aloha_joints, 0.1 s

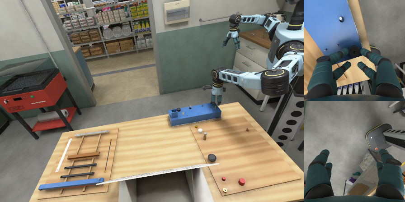R joints 114 87 -100 125 -81 101 69, 362 -340 239, 0 0 -100, -87 50 0, 112, tips 19 -66 131, 19 66 131, -19 66 131, -19 -66 131. L joints 91 73 -107 119 -97 76 -33, 399 296 83, 0 0 -100, 17 -98 0, 25, tips 19 21 131, 19 -20 131, -19 -16 130, -19 16 130. Torso joints 719. Base. Camera 361 1186 770, 41 -69 -60, -90 -41 -14
[1.591, 1.282, -1.864, 2.080, -1.700, 1.326, -0.584, 0.22, 0.019, 0.021, 0.131, 0.019, -0.020, 0.131, -0.019, -0.016, 0.130, -0.019, 0.016, 0.130, 1.991, 1.512, -1.747, 2.187, -1.407, 1.756, 1.211, 1.00, 0.019, -0.066, 0.131, 0.019, 0.066, 0.131, -0.019, 0.066, 0.131, -0.019, -0.066, 0.131, 0.719, 0.000, 0.000, 0.000]

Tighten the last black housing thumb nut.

[1.593, 1.240, -1.865, 2.064, -1.695, 1.324, 0.076, 0.25, 0.019, 0.023, 0.131, 0.019, -0.022, 0.131, -0.019, -0.020, 0.131, -0.019, 0.020, 0.130, 1.990, 1.512, -1.747, 2.187, -1.407, 1.755, 1.211, 1.00, 0.019, -0.066, 0.131, 0.019, 0.066, 0.131, -0.019, 0.066, 0.131, -0.019, -0.066, 0.131, 0.719, 0.000, 0.000, 0.000]
